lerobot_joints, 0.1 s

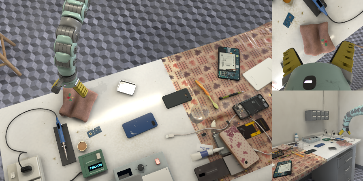R joints 34 33 -24 -5 5 -20 1, 774 10 122, 27 4 -96, 19 -98 2, 87. Torso joints 581. Camera 1085 454 1140, -39 -18 -91, -42 91 1
{"j1.pos": 33.8, "j2.pos": 32.7, "j3.pos": -23.8, "j4.pos": -4.9, "j5.pos": 4.8, "j6.pos": -20.1, "j7.pos": 1.4, "grip.pos": 100, "t1.pos": 581.4}

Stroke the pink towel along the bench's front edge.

{"j1.pos": 35.3, "j2.pos": 31.7, "j3.pos": -24.4, "j4.pos": -3.0, "j5.pos": 2.8, "j6.pos": -21.9, "j7.pos": 1.9, "grip.pos": 100, "t1.pos": 587.9}
